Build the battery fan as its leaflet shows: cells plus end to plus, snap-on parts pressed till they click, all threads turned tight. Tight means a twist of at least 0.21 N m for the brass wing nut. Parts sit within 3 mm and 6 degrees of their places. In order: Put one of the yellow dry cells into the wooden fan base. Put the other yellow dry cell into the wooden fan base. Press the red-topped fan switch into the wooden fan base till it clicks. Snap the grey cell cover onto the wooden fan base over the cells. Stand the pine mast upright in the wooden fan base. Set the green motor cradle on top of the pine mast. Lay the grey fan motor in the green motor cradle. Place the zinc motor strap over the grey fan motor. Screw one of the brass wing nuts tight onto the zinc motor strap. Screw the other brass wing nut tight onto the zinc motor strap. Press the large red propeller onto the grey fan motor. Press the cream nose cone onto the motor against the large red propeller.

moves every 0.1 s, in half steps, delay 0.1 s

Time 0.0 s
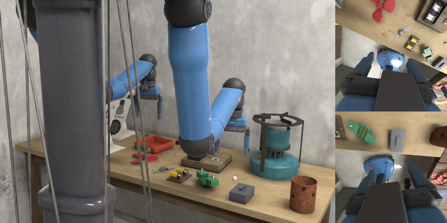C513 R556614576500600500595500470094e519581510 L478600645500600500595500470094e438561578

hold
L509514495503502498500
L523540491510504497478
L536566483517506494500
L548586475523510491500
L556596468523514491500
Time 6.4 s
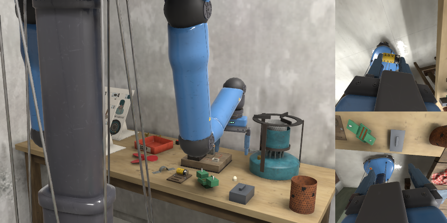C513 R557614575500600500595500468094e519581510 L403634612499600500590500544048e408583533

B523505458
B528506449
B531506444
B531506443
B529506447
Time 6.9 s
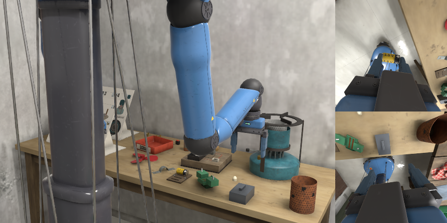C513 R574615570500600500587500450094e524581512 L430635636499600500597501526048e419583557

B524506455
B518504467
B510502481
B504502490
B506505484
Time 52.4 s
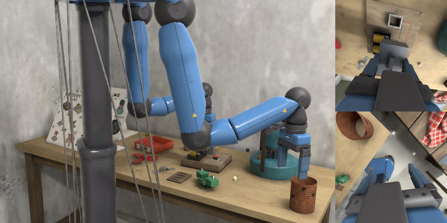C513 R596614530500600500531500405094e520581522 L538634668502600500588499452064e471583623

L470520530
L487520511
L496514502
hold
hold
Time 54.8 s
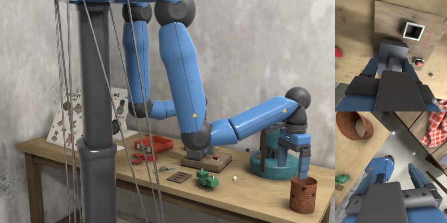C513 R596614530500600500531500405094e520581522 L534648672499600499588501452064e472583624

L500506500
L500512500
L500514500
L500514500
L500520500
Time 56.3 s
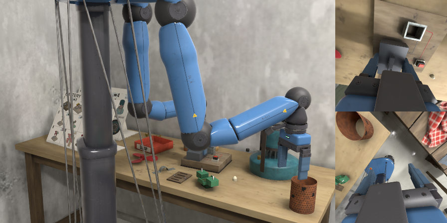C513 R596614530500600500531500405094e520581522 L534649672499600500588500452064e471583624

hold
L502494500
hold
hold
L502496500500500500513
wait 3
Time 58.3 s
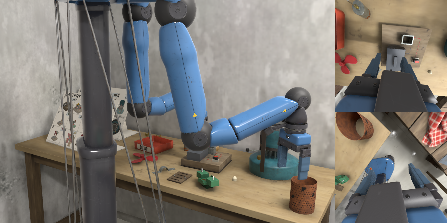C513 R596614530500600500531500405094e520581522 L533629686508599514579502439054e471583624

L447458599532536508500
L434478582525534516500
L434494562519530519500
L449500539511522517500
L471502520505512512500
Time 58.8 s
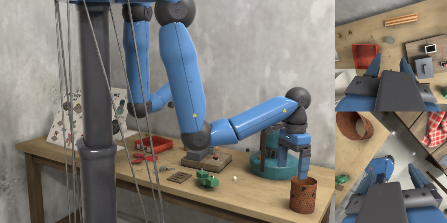C513 R596614530500600500531500405094e520581522 L518622708506594533555525420054e471583624

L487502509504504506500
hold
hold
hold
B500500499
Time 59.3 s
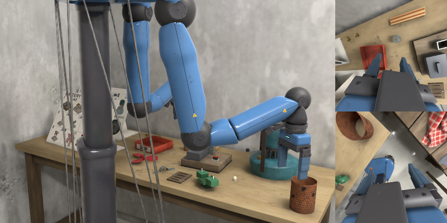C513 R596614530500600500531500405094e520581522 L515622710503594535551529419054e471583624

L498500500 B500500491
B501501476
B501501460
B501501447
B501500439
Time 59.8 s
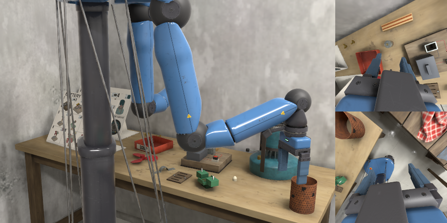C513 R591614516500600500519500402094e515581517 L532622704507594534541528413054e477583623

B501501436
B501501438
B501501445
B501500456
B500500471
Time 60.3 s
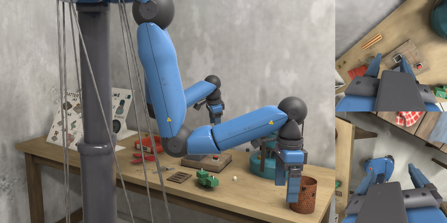C513 R578614490500600500498500400094e504581508 L561622687515594532521529407054e490583620

B500500488
hold
hold
L499514525502508508500
L498528551503516516500
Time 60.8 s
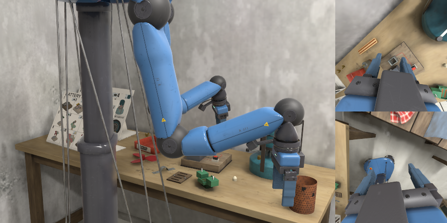C513 R576614488500600500495500400094e502581507 L563623687514594532516530406054e493583621

L497542574503524524500
L496552591501534533500
L495558597497540538500
L491560597493544540500
L488558587489546539500
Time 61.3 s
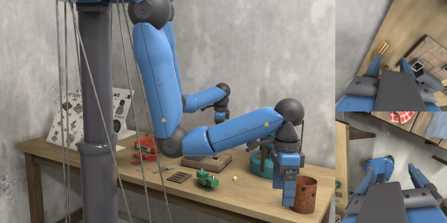C513 R576614488500600500496500400094e503581507 L562638712494596529475526407054e509579638

L486552573484546538500
L486540550482538532500
L486526531482528524500
L491514517488518516500
L494506508494510508500
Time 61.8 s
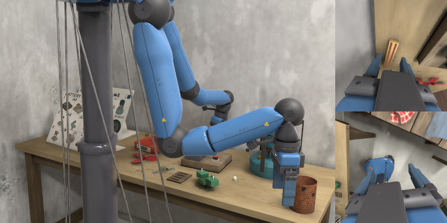C513 R576614488500600500496500400094e503581507 L558648725476595519443502418054e522569656

hold
hold
hold
hold
hold
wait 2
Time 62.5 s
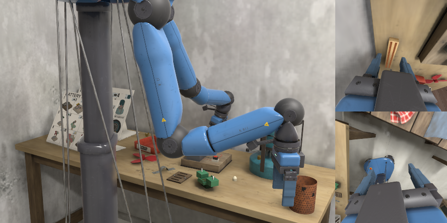C513 R576614488500600500496500400094e503581507 L558649725475595518442500419054e523568656

L502500499
hold
hold
hold
L493522504
L488544508
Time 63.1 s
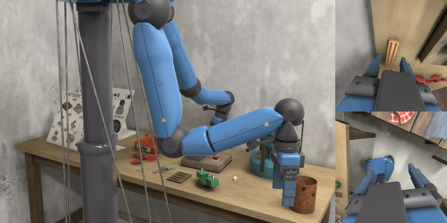C513 R576614488500600500496500400094e503581507 L558651725475595518442500419054e523568657

L486550510
L488544510
L492532507
L497518503
L498508501
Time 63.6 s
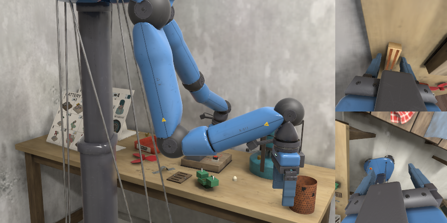C513 R576614488500600500496500400094e503581507 L555662727475595518442500419054e528562665

hold
hold
L499500498500500500467
hold
L500500500
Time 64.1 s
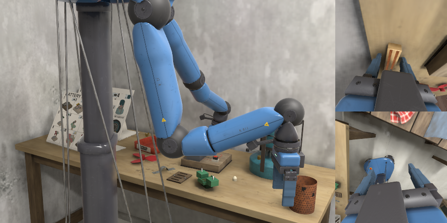C513 R576614488500600500496500400094e503581507 L555662727475595518442500419054e528561665

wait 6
L500498500500500500490
hold
hold
hold
hold
hold
L501476502
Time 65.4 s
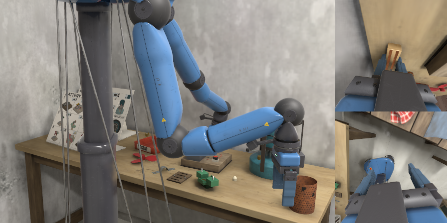C513 R576614488500600500496500400094e503581507 L555662727475595518442500419029e528561665

L501454502502500499500
L502446499511494495500
L504444501525486486500
L506442500534480482500
L506434492539476476500
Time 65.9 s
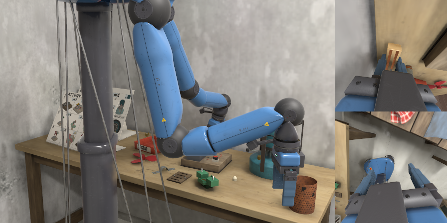C513 R576614488500600500496500400094e503581507 L556649728480594529448515416029e517573650

L504424484542472471500
L500414473544466464500
L499406461543464460500
L503420441539462457500
L513446423534458452500
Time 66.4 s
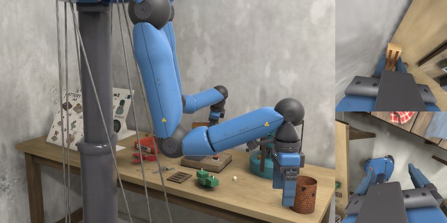C513 R576614488500600500496500400094e503581507 L556626720495580559487558420029e500582627

L525484415528460454500
L536518418523464458500
L536528439516474468500
L526522461508486479500
L513512481503494489500
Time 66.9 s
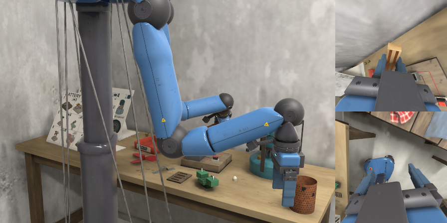C513 R576614488500600500496500400094e503581507 L564626700501566575534570438029e492583620

L505504494
hold
hold
hold
B497501499
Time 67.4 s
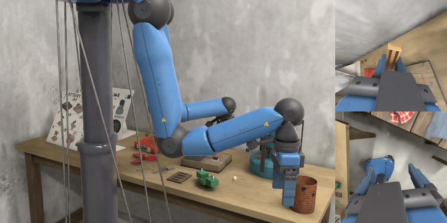C513 R576614488500600500496500400094e503581507 L565627698502566575537570439029e492583620

B489504499
B479508500
L492498502 B470511500
B462514500
B455516500
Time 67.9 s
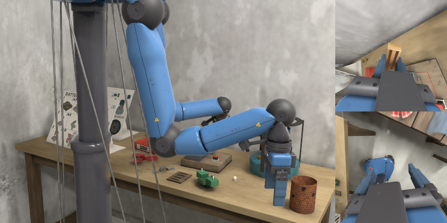C513 R566615492500600500495500400094e490581513 L556627702501566576537570439029e479583625

B449518500
B446519500
B444520499
B444521499
B445521500
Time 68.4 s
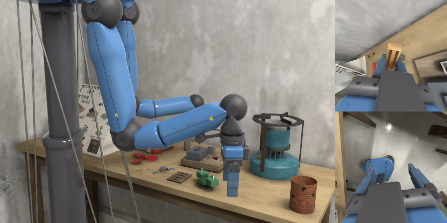C513 R536614504500600500495500400094e460581525 L526627714502566575537570439029e449583637

B448519500
B452517500
B457515500
B465513500
B474510500
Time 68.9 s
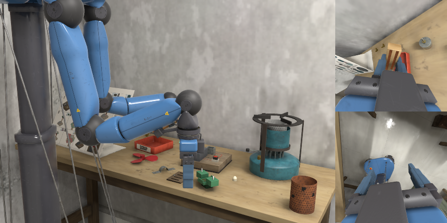C513 R509614516501600500495500400094e435581535 L499627726502566575537569438029e425583648

B483506500
B492502500
hold
hold
hold
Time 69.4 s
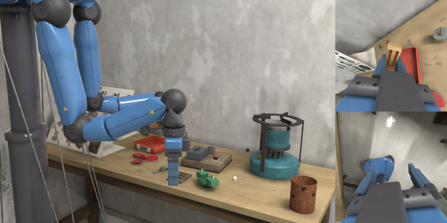C513 R504614518500600500495500400094e430581537 L493627728502566575537569438029e420583650

hold
hold
hold
hold
hold
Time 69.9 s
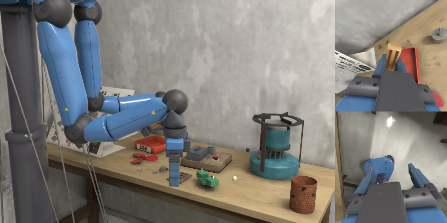C513 R503614518500600500495500400094e430581537 L493627728502566575537569438029e420583650

hold
L526494484505496488500
L553488469509494474500
L579482456514492462500
L596478444513492452500
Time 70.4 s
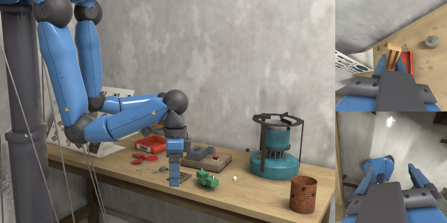C513 R504614518500600500495500400094e430581537 L501625723507561579548567443029e423583650

L605476433511494447500
L607474431509494445500
L604476429505494446500
L601476426502496445500
L598476423500500444500
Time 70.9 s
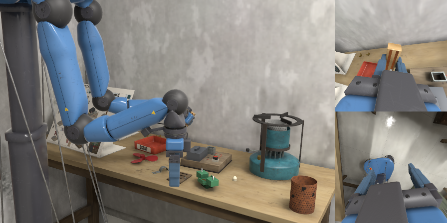C513 R504614518500600500495500400094e430581537 L531619704529544585580538453029e436581650

L594478422497500447500
L578488433495500456500
L559502447494502466500
L533514471497502482500
L510518491
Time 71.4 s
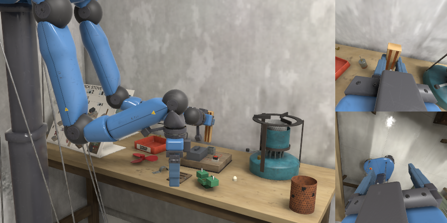C513 R504614518500600500495500400094e430581537 L552616686545531584588501452029e449578646

L498512501499500498500
hold
hold
hold
L500500500
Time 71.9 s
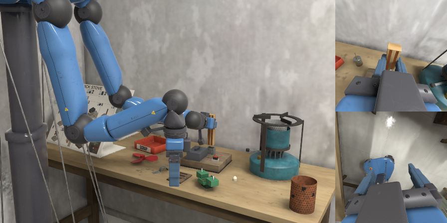C513 R504614518500600500495500400094e430581537 L552618686545531584588500452029e449577646

hold
hold
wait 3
L498498501
hold
hold
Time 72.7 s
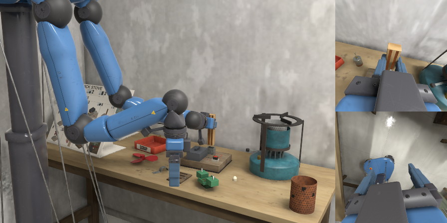C513 R504614518500600500495500400094e430581537 L552618686545531584588500452029e449578646

hold
L499506502
L499512502
L501514502
L500512500
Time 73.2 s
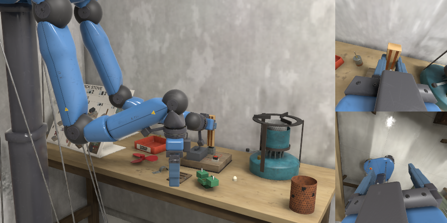C513 R504614518500600500495500400094e430581537 L552621686545531584588500452029e450577646

L498512501
L500512500
L500512500
L498514501
L500512500
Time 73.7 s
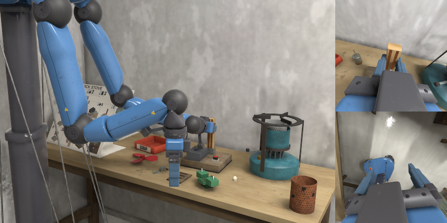C513 R504614518500600500495500400094e430581537 L552624686545531584588500452029e451577645

L500510500
L500506500
hold
hold
L498506501
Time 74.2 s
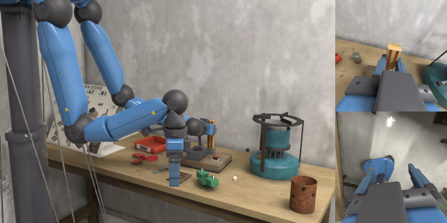C513 R504614518500600500495500400094e430581537 L552626686545531584588500452029e452576645

L498514501
L500520500
L500520500
L498512501
hold
